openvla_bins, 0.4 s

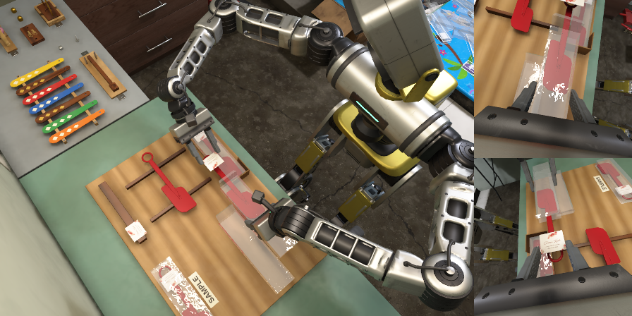R -82 -10 1076, 43 81 39, -76 56 -32, 49. L 59 154 1021, -36 5 93, 77 -55 33, 62. Base. Camera 1065, 4 -46 -88

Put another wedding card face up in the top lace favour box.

131 135 135 127 127 130 111 128 128 128 128 128 128 134 128 128 128
